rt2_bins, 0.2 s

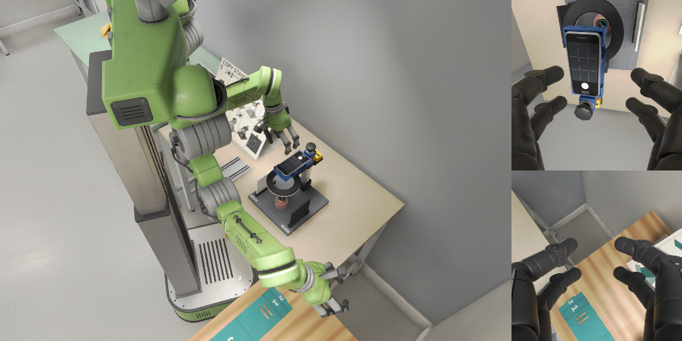R 318 -548 358, 60 -11 -79, -17 -99 0, 36, tips 19 -26 146, 18 26 146, -18 26 147, -18 -26 147. L 352 -21 336, 20 -12 -97, -39 90 -19, 68, tips 18 42 146, 18 -42 146, -18 -42 146, -18 42 147. Base. Camera 58 -767 1203, 16 60 -79, 97 -26 0

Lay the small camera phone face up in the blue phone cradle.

0 129 128 128 128 128 128 182 128 128 128 128 128 128 128 128 128 128 128 128 129 127 128 128 128 128 116 128 128 128 128 128 128 128 128 128 128 128 128 128 128 128
